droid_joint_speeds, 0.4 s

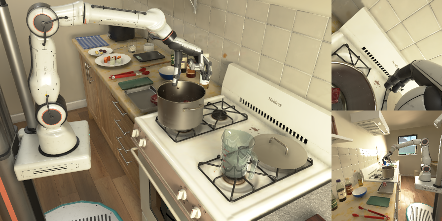R joints -7 0 101 -36 48 -6, 656 6 269, 7 -32 -94, 99 12 3, 130, tips 21 -12 176, 33 137 178, 9 141 178, -14 57 94, -30 55 85. Torso joints 536. Base. Camera 257 -1072 793, 22 83 -51, 97 -25 0

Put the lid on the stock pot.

[0.32, 0.15, -0.09, 1.27, -0.55, -0.82, 0.26, 0.000, 0.018, 0.001, 0.001, -0.033, 0.001, 0.000, -0.039, 0.000, 0.000, 0.000, 0.000, 0.000, 0.000, 0.000, 0.000, 0.000, 0.000, 0.000]
